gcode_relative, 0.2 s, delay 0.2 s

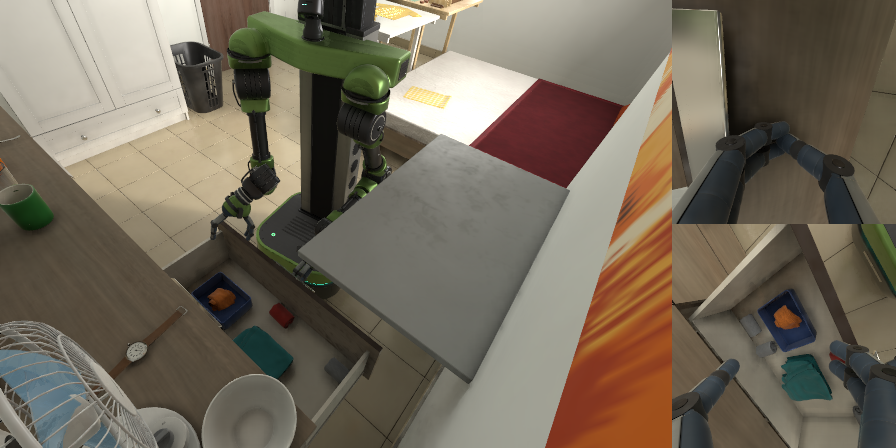R 469 -27 622, 35 -9 -93, -77 53 -34, 98, tips 0 -58 145, 12 57 147, -12 57 147. L 406 186 429, 92 -13 -37, -37 5 -93, 0, tips 0 0 143, 12 -3 145, -12 -3 145. Base. Camera 939 610 1487, -61 -31 -73, -52 85 7

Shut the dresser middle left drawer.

T1 G91 G1 X0.0 Y0.0 Z0.0 A0.0 B0.0 C0.0 S97.4
T2 G91 G1 X5.0 Y-0.5 Z-0.6 A0.0 B0.0 C0.0 S0.1
